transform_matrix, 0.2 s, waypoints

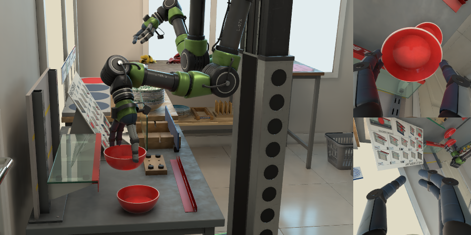R 275 -431 365, 64 55 -54, -46 83 31, 25, tips 0 -22 145, 12 21 146, -12 20 146. L 485 310 129, 2 1 -100, -25 97 0, 119, tips 0 68 146, 12 -68 147, -12 -68 147. Base. Camera 730 1550 591, -30 -91 -28, -95 30 2
right matrix: -0.615 -0.462 0.639 0.275 -0.051 0.832 0.552 -0.431 -0.787 0.307 -0.535 0.365; gripper: 0.025; thumb: 0.000 -0.022 0.145; index: 0.012 0.021 0.146; middle: -0.012 0.020 0.146
left matrix: -0.968 -0.249 0.020 0.485 -0.249 0.968 0.006 0.310 -0.021 0.001 -1.000 0.129; gripper: 0.119; thumb: 0.000 0.068 0.146; index: 0.012 -0.068 0.147; middle: -0.012 -0.068 0.147
base: 0.000 0.000 0.000

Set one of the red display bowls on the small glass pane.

right matrix: -0.614 -0.462 0.640 0.275 -0.051 0.832 0.552 -0.431 -0.787 0.307 -0.535 0.365
left matrix: -0.986 -0.164 0.019 0.520 -0.164 0.986 0.005 0.268 -0.020 0.002 -1.000 0.157; gripper: 0.104; thumb: 0.000 0.046 0.150; index: 0.012 -0.051 0.150; middle: -0.012 -0.050 0.150
